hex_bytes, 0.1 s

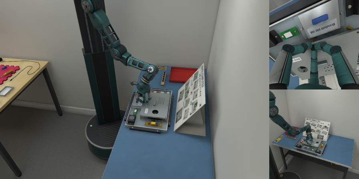R 19 974 1114, 1 100 0, 89 -1 45, 8, tips 0 -15 151, 8 5 151, -11 6 151. Base. Camera 1043, -3 62 79, 100 5 0

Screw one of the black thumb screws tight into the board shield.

8047FC7FE8097F8967F158007EB80881A80D80D7E481480F800800800
